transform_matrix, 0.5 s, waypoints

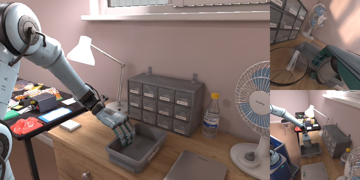R 585 332 39, 30 -15 -94, 71 -63 32, 30, tips 18 31 148, 25 79 149, 5 79 149, -15 80 145, -33 82 130. Camera 490 -353 518, 18 92 -35, 98 -19 0
matrix: 0.642 0.707 0.298 0.585 0.762 -0.630 -0.148 0.332 0.083 0.322 -0.943 0.039; gripper: 0.030; thumb: 0.018 0.031 0.148; index: 0.025 0.079 0.149; middle: 0.005 0.079 0.149; ring: -0.015 0.080 0.145; little: -0.033 0.082 0.130

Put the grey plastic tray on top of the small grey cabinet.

matrix: 0.642 0.707 0.297 0.585 0.762 -0.630 -0.148 0.332 0.083 0.322 -0.943 0.039; gripper: 0.020; thumb: 0.018 0.032 0.148; index: 0.025 0.069 0.149; middle: 0.005 0.069 0.149; ring: -0.015 0.070 0.145; little: -0.033 0.072 0.130
